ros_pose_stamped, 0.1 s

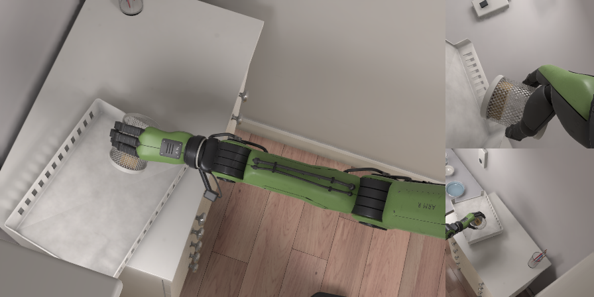R 678 -337 149, 61 -41 -67, 79 30 53, 70, tips 14 5 124, 21 90 125, 4 89 125, -13 89 122. Camera 493 101 1285, 0 -37 -93, -98 -18 7
pose: {position: {x: 0.6777, y: -0.3367, z: 0.1488}, orientation: {x: 0.591, y: 0.699, z: 0.043, w: 0.401}}
gripper: {position: 0.0697}
thumb: {thumb_x: 0.0143, thumb_y: 0.0052, thumb_z: 0.1241}
index: {index_x: 0.0208, index_y: 0.0903, index_z: 0.1255}
middle: {middle_x: 0.0040, middle_y: 0.0895, middle_z: 0.1251}
ring: {ring_x: -0.0127, ring_y: 0.0888, ring_z: 0.1215}

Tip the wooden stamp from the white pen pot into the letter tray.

pose: {position: {x: 0.6904, y: -0.3116, z: 0.1399}, orientation: {x: 0.625, y: 0.685, z: 0.099, w: 0.361}}
gripper: {position: 0.0545}
thumb: {thumb_x: 0.0146, thumb_y: 0.0312, thumb_z: 0.1222}
index: {index_x: 0.0210, index_y: 0.0756, index_z: 0.1255}
middle: {middle_x: 0.0041, middle_y: 0.0827, middle_z: 0.1244}
ring: {ring_x: -0.0125, ring_y: 0.0849, ring_z: 0.1216}
